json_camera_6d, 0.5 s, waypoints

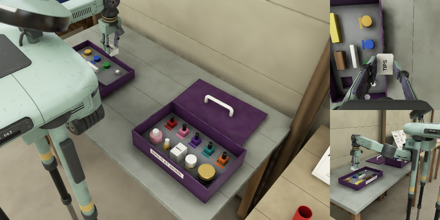R -244 -289 1415, -10 62 78, 74 -48 47, 41. Base. Camera 914, 1 -70 -71
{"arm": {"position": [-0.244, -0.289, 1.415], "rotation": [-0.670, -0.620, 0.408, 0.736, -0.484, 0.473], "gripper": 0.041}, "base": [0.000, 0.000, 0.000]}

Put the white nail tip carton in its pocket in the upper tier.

{"arm": {"position": [-0.276, -0.181, 1.326], "rotation": [-0.709, -0.588, 0.389, 0.698, -0.507, 0.506], "gripper": 0.035}, "base": [0.000, 0.000, 0.000]}
